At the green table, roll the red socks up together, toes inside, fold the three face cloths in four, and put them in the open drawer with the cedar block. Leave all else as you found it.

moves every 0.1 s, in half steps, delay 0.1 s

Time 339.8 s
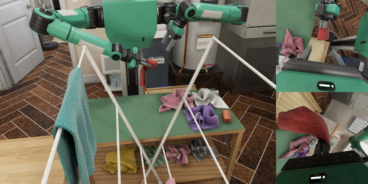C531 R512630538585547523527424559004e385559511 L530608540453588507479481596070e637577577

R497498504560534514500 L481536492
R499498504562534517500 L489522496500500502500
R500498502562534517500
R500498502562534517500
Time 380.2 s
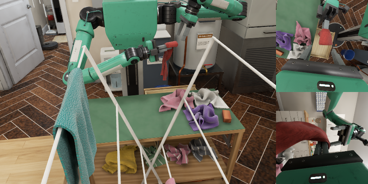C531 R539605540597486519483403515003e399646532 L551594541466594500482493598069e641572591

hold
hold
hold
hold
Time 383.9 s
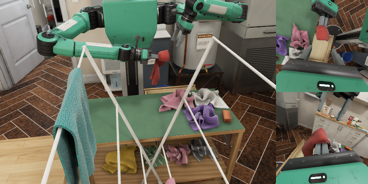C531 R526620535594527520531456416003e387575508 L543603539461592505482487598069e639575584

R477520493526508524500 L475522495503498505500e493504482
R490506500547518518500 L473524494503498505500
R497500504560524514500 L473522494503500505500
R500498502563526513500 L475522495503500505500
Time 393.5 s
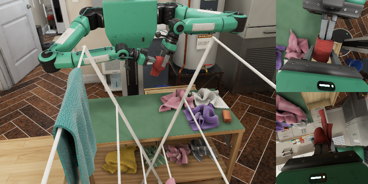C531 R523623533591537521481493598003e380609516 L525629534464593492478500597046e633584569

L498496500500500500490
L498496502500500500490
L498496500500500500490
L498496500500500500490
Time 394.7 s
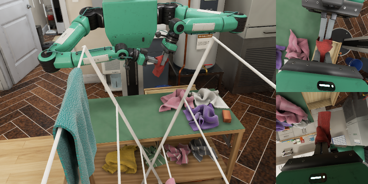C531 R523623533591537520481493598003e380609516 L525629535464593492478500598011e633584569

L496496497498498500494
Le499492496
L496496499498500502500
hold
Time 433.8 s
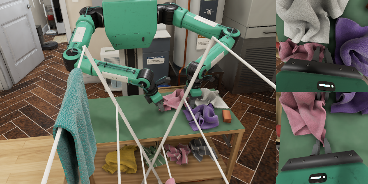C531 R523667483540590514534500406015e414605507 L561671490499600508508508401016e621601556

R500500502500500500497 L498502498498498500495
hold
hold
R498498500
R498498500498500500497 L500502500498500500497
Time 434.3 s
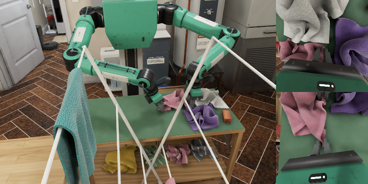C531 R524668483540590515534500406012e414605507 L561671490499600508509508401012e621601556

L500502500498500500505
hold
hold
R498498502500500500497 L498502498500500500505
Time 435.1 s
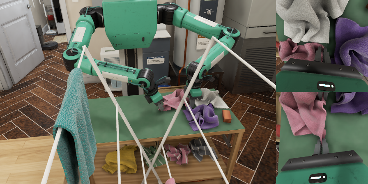C531 R523667483540591514534499406005e414605507 L561670490499600508509508401006e621601556

hold
hold
R498498500
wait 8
R494486501500502502500 L498486500
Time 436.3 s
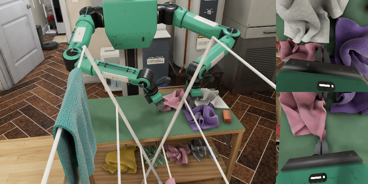C531 R523668483540591514534499406003e414605507 L561670490500600508509508401004e621601556

R489472502499504506500 L494470499498500500500
R485466503498504508500 L492460500496500499500
R483464505498504508500e495468493 L487456501
R479462504500504508500 L485454501
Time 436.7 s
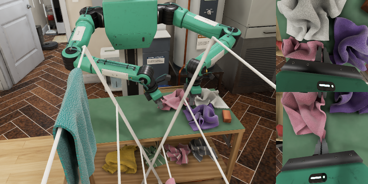C531 R521662483536592512532500405003e413600505 L561664489500600506509506401004e622598555

R479462502501504506500 L484456501
R475462501498504508500 L482454498498500500500
R471458500498504508500 L480452498
R465454499498506508500 L476452499498500500500
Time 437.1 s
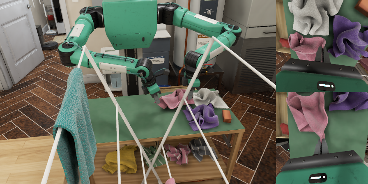C531 R517654483531594511529501404003e410593504 L557655489500600505509505401004e621595553

R460452496498506508500 L470450498
R454452497498504508500e474462499 L464448495498500500500
R452450496500504508500 L460450494498500500500e479478471
R452450496498506510500 L460450494
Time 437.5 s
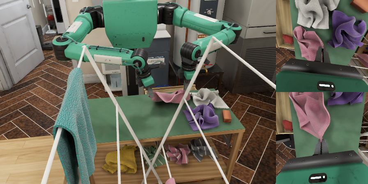C531 R508644482526596509525502403003e403585504 L551644487500600504509504400004e618591548

R450450496498506510500 L459450492498500500500
R450450496498506508500 L461452492
R452452496498506508500 L461452492496500499500
R454454497498506508500 L463454492
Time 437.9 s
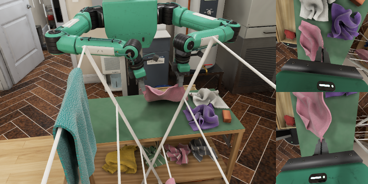C531 R498633480520598506521502402003e396578505 L542634485500600503509503400004e613587542

R458454497498504508500 L469456494
R460456494498504508500 L471458492
R465458493498504508500 L471458490
R465460491499504506500e487474505 L472460488498500500500
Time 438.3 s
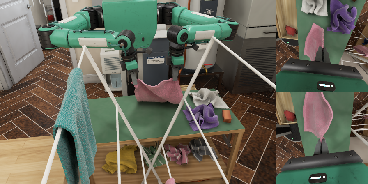C531 R489624479515599505518502402003e392572507 L535624483500600502509502400004e608583538

R464458488499506506500e489468506 L474460487
R466460489498506508500 L474462487
R468460485498504508500 L474464487498500502500
R469460481499504506500e498490502 L475462483e475464483
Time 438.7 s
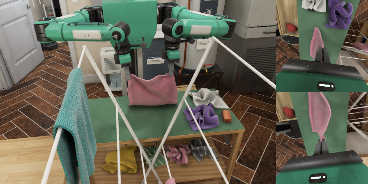C531 R481616476510599503515502401003e389566508 L530616480501600501509501400004e602579533

R469462481497506505500e493482505 L477462481e475452485
R469464481497504505500e495476505 L478462479498500500500e471462484
R470462479497504505500 L477464481e467474481
R472464478498504508500 L480466479
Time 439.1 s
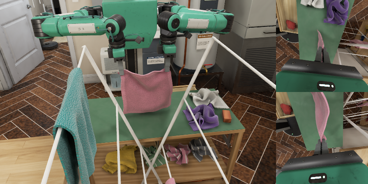C531 R475608471506600501512501401003e387562510 L525609475500600501509501400004e597570530

R472464476498504508500 L480468478e470472486
R474466476499504506500 L482470478498500500500e470460488
R476468479497504504500 L484470480e470466488
R486480489 L490480488
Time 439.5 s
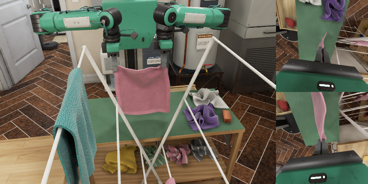C531 R469600465501600501509500400003e387557510 L521602470500600500509500400004e591563528

R496492497
hold
hold
hold
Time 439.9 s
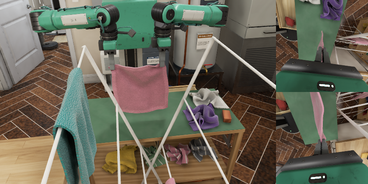C531 R468599464501600500509500400003e387557510 L520601468500600500509500400004e590563527

hold
L501498504
R499500504
L501498504
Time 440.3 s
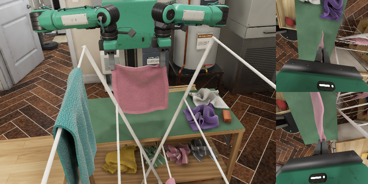C531 R468599464501600500509500400003e387557510 L520601469500600500509500400004e590563527

hold
hold
hold
hold
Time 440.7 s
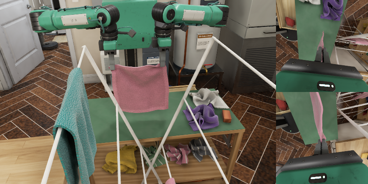C531 R468599464501600500509500400003e387557510 L520601469500600500509500400004e591563527

hold
hold
hold
hold
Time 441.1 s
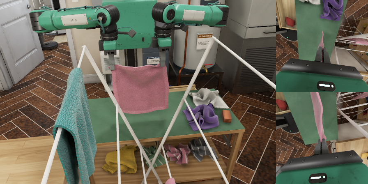C531 R468599464501600500509500400003e387557510 L520601469500600500509500400004e591563527

hold
hold
hold
hold
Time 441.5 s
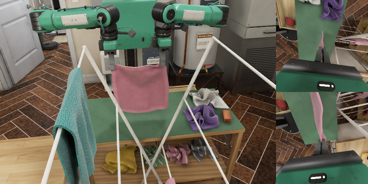C531 R468599464501600500509500400003e387557510 L520601469500600500509500400004e591563527

hold
hold
hold
hold
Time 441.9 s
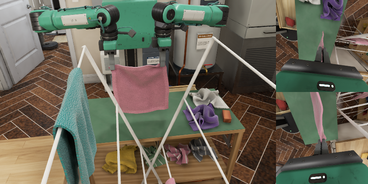C531 R468599464501600500509500400003e387557510 L520601469500600500509500400004e591563527

R499504504 L501508504
R497512505 L503520505
R494518507 L503526507
R494522511 L502526509
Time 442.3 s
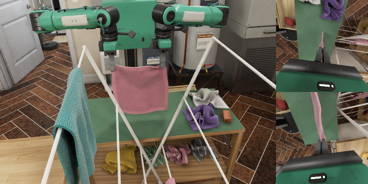C531 R467601465501600500509500400003e386559511 L520604469500600500509500400004e592565528

R495524513 L500526510
R497524514 L501528513
R498526518 L501530516
R498530520 L500534520
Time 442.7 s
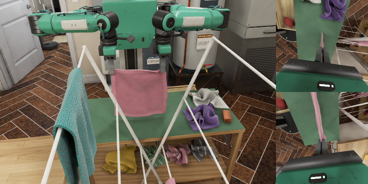C531 R466607467501600500509500400003e383562511 L521610471500600500509500400004e594568528

R499536526 L499538524
R498540530 L498538530
R497542536e487514503 L497538534
R496540538 L496540538
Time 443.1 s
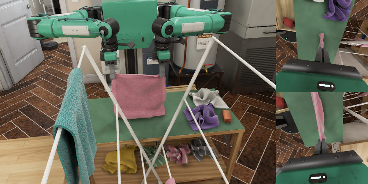C531 R466615473501600500509500400003e380565512 L520619477500600500509500400004e597572530

R498540540 L498540540
R497542542 L498538538
R495540542 L498536538
R496534538 L496534538
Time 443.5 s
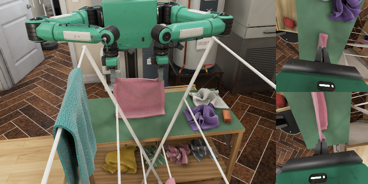C531 R465625481501600500508500400003e376569513 L520628485500600500508500400004e600577532

R498534540 L496532540
R497534542 L498532540
R497532544 L497532542
R497532544 L497532542
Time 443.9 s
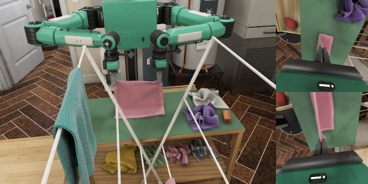C531 R465633489501600500508500400003e374574514 L519635493500600500509500400004e603581534

R495530544e495508503 L497528542
R497528544e493510503 L497526542
R497524542e493516503 L497524542
R495524542e495514503 L496522540
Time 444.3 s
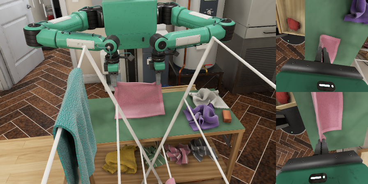C531 R464639499501600500508500400003e372576515 L518641502500600500508500400004e605584536

R495522542 L497524542
R498518540 L498518540
R498518538 L499516536e505522507
R497516536 L495514534e498576512
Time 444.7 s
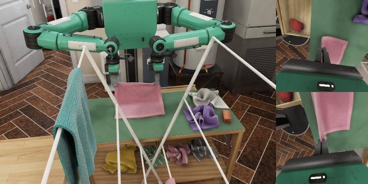C531 R463644507500600500508500400003e371578515 L517646510500600500508500400004e607588537

R497516536 L497516536e491630525
R498516538 L498518538e485636532
R498514538 L499514536e481614533
R495514542 L498512538e477598532
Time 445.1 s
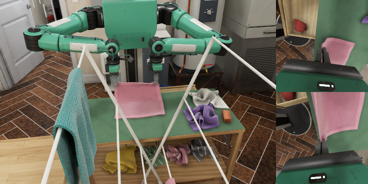C531 R463648515500600500508500400003e370581516 L517650518500600500508500400004e604614544

R496508532 L498508528e483562523
L499504514e492528511
Le498506502
hold
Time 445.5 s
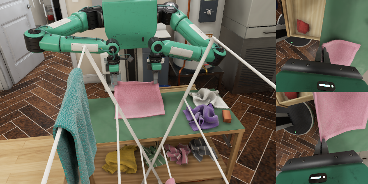C531 R462650520500600500508500400003e370582516 L516652523500600500508500400004e602623547

hold
hold
R502492488 L502492490500500500500e502478490
R504486472502500500500 L503484476502500498500e506460481
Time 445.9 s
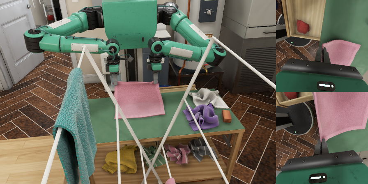C531 R462650520500600500508500400003e370581516 L516652522500600500508500400004e602621546

R503484466504500501500 L502484470504500501500e502466482
R503488468504500501500 L502488470504500501500e499482487
R503490468504500501500 L502488472504500501500e499474485
R503490468504502499500 L502488472504500501500e502462482
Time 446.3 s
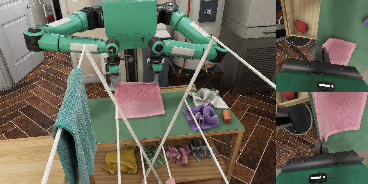C531 R463647512500600503509503400003e371580515 L517649515500600504508504400004e602614542

R503492468506502499500 L504492470504500501500e499472485
R503494468506500501500 L504494470506500501500e494488491
R504496468506500501500 L504496472506500501500
R505500466506500501500 L504498472506500499500
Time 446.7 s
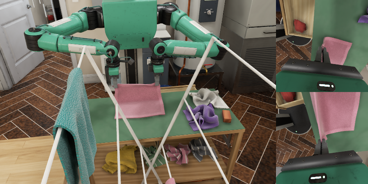C531 R464646504500600507509507401003e373579514 L518647509499600508508508401004e602610540

R503502468506500501500 L502502472506500499500e493482486
R503504468506500501500 L502504470506500501500e495470485
R503508468508500500500 L504506470508500502500e493480486
R503510468508500500500 L504508472508500502500
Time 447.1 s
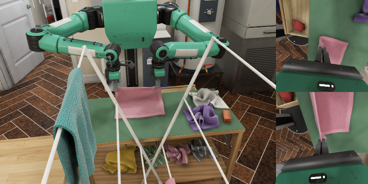C531 R464647497499599512509512401003e375581513 L519648502499599513508513401004e600606537

R503512468508502502500 L504510470508498500500
R504512468510502502500 L504512470510500500500
R504514468510500500500 L504516472510500502500
R502516470508500500500 L503516474508500502500
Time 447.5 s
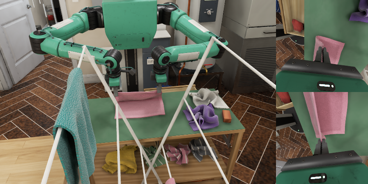C531 R465650489499598520508520402003e380583511 L519651495499598520508520402004e597607535

R501516474506500501500 L502516478508500500500
R501516476506500501500e524508491 L502516480506500499500
R503516476508500502500e529510490 L502518480506500501500
R503518476508500502500e524512493 L504518480506500501500
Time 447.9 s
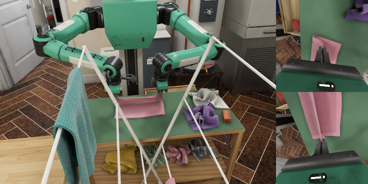C531 R466654483498597525508525404003e384586509 L520655489498597525508525404004e594608533

R502522478506500501500 L504522482506500499500
R502524480506500501500 L502524482506500499500
R502528482506500499500 L501526484506500501500
R502528482506500499500 L501526484506500501500
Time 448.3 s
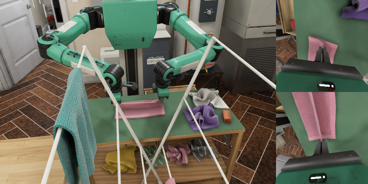C531 R466659477498595530508530405003e389589508 L521661485498595530508530405004e590609532

R501528484504500501500 L501528486506500501500
R501526486504500501500 L502528488504500501500
R502516492 L501516494502500500500
hold
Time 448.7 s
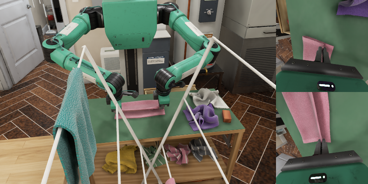C531 R467666474498594534508534406003e393593507 L521667482497594534508534406004e587611531

hold
hold
hold
hold
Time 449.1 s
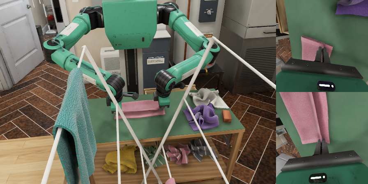C531 R467666474498594533508533406003e393593507 L521667482497594534508534406004e587611531

R498498500502500500510 L500498500502500500510
R498498500500500500505 L500498498502500500504
R500496500500500500500 L501498496
R500496498 L501496496
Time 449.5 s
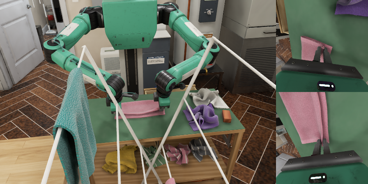C531 R467666473498594534508534406005e393593507 L521667481497594535508535407006e586611530

R500496498500500500514 L501496496498500500513
R501496496 L499494496
R501494494500500500520 L499494496500500500512
R501492494 L501494494
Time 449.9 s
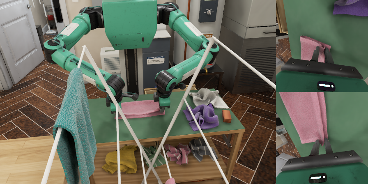C531 R467665472498594534508534406029e394593507 L521666479497594534508534406029e586610530

R501492494500500500507 L501494494500500500507
R501492496 L501492496
R500492498500500500504 L498490498500500500504
R498490500498500500500 L500488500
